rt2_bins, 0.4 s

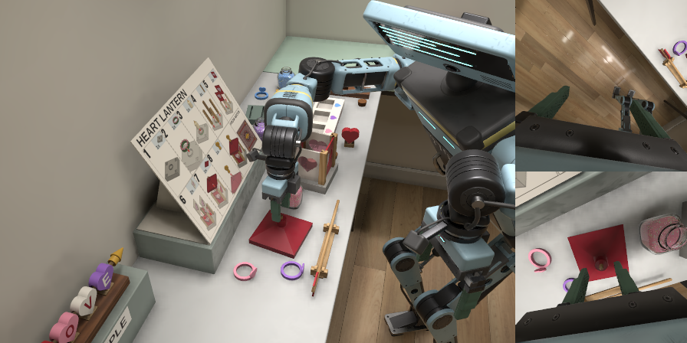R 576 16 89, -1 0 -100, -63 -78 1, 46. L 418 436 268, 0 0 -100, 0 -100 0, 110. Base. Camera 803 856 889, -16 -77 -61, -97 22 -3

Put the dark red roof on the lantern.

0 128 128 106 129 127 128 148 128 128 128 128 128 128 0 128 128 128
